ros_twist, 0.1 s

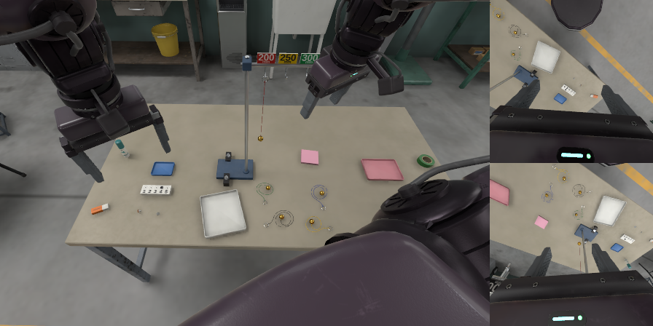R 364 -399 505, 24 -7 -97, 4 100 -6, 72. L 444 -20 496, 0 0 -100, 0 100 0, 110. Camera 119 -43 818, 51 -34 -79, -55 -84 0

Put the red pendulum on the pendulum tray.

right_twist: {linear: {x: 0.067, y: -0.012, z: -0.056}, angular: {x: 0.18, y: -0.62, z: -0.22}}
right_gripper: {position: 0.059}
left_twist: {linear: {x: 0.000, y: 0.000, z: 0.000}, angular: {x: 0.00, y: 0.00, z: 0.00}}
left_gripper: {position: 0.110}
